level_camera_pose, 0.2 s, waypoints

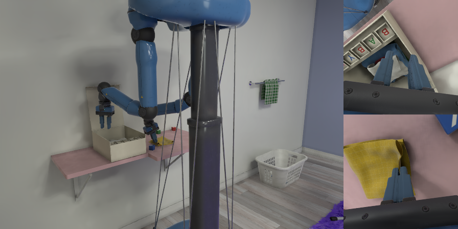R -124 526 1622, 25 95 19, -78 31 -54, 2. L -391 357 1381, -6 100 7, -99 -6 13, 30. Base. Camera 556, 0 21 98, 100 1 0
R469632655525595519422531446002 L402589595494600507401494513030 B500500500

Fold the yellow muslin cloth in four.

R468632655525595519422531446000
